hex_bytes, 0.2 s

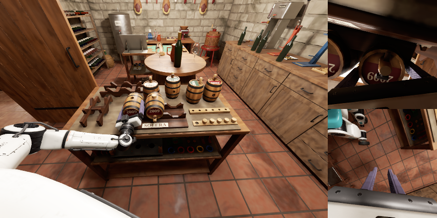R 452 285 19, 0 100 0, 50 0 86, 38. L -194 443 523, -5 0 100, -93 36 -5, 123. Base. Head 20 42. Camera 555, 0 67 74, 100 0 0

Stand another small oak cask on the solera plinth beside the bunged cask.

800800800800800800B308097FE7FA7F88097FA000800800800800800
